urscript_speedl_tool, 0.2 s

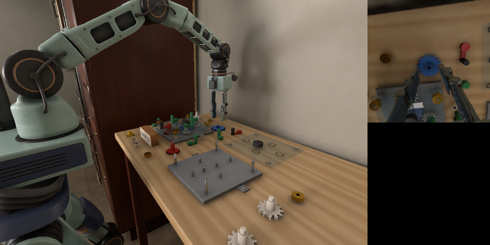R 154 260 856, 0 100 -1, 63 0 -78, 46. Base. Camera 332, -1 32 95, 100 4 0

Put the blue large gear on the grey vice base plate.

speedl(in_tool([0.000, 0.000, 0.052, 0.00, 0.00, 0.00]), a=5)
rq_move(192)
set_base([0.000, 0.000, 0.00])
